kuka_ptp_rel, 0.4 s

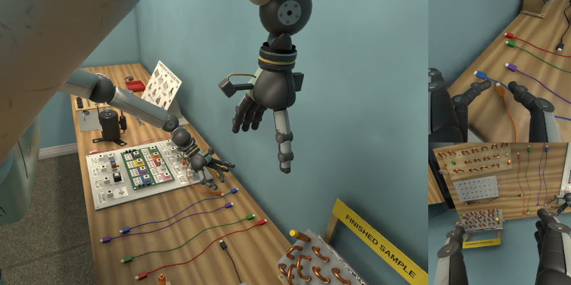R joints 141 20 -127 94 -72 46 66, 539 -147 522, 0 0 -100, 0 100 0, 126, tips 0 -75 145, 23 74 147, 0 74 147, -23 74 147. L joints 46 47 -76 61 -24 24 128, 646 269 63, 45 -63 -63, -85 -53 -8, 30, tips 0 25 145, 23 -101 131, 0 -23 146, -23 -98 133. Torso joints 927. Base. Camera 262 -538 807, 34 78 -53, 92 -38 5

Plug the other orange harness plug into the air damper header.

R: PTP_REL {A1 0.07, A2 0.08, A3 0.08, A4 0.18, A5 -0.01, A6 -0.05, A7 0.12}
L: PTP_REL {A1 -1.28, A2 -4.45, A3 -0.63, A4 -7.95, A5 1.33, A6 3.24, A7 -2.44}
L: GRIP(30.3)
